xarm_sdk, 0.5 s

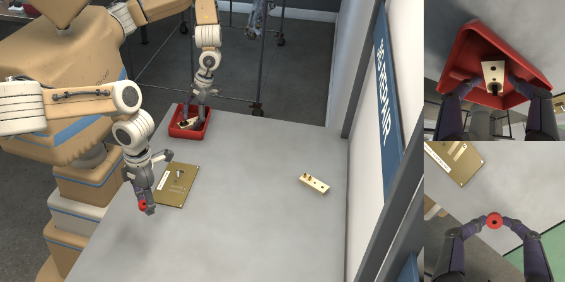R 357 -270 932, 0 -1 -100, 76 -65 0, 23, tips 0 -20 145, 0 20 146. L 301 195 840, -23 -25 -94, 74 -68 0, 47, tips 0 33 146, 0 -31 146. Base. Camera 724 -867 1699, -24 73 -64, 95 31 0
right.set_servo_cartesian([356.9, -269.7, 932.2, 180.0, 0.5, 49.1])
right.set_gripper_position(153)
right.move_thumb(0.0, -19.8, 145.5)
right.move_index(0.0, 19.6, 145.7)
left.set_servo_cartesian([300.7, 195.3, 839.9, -179.9, 20.0, 47.5])
left.set_gripper_position(317)
left.move_thumb(0.0, 33.1, 145.7)
left.move_index(0.0, -30.5, 146.0)
base.move(0.0, 0.0, 0.0)

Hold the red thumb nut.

right.set_servo_cartesian([356.9, -269.8, 932.3, 180.0, 0.4, 49.1])
right.set_gripper_position(53)
right.move_thumb(0.0, -1.6, 138.3)
right.move_index(0.0, -8.3, 132.8)
left.set_servo_cartesian([300.6, 195.8, 843.4, -179.8, 20.0, 47.5])
left.set_gripper_position(236)
left.move_thumb(0.0, 30.6, 145.6)
left.move_index(0.0, -23.9, 145.4)
base.move(0.1, 0.0, 0.0)
